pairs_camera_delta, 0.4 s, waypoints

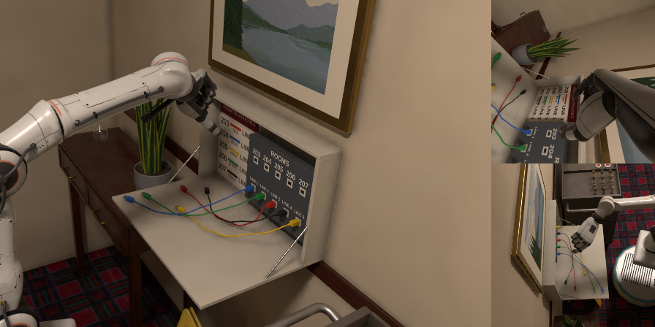R -103 -122 1350, 50 53 68, -38 -57 73, 55, tips 22 15 176, 22 120 178, 8 62 105, -14 57 94, -30 55 85. Base. Camera 821, 7 -89 -44

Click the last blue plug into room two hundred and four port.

position x=-44 y=+33 z=+26 rotation rx=-0.8 ry=+0.6 rz=+15.2 grip=-24 thumb thumb_x=+1 thumb_y=+15 thumb_z=-17 index index_x=+2 index_y=-20 index_z=-21 middle middle_x=+0 middle_y=+0 middle_z=+0 ring ring_x=+0 ring_y=+0 ring_z=-1 little little_x=+0 little_y=+0 little_z=+0 | base forward=+0 left=+0 turn_left=+0.0
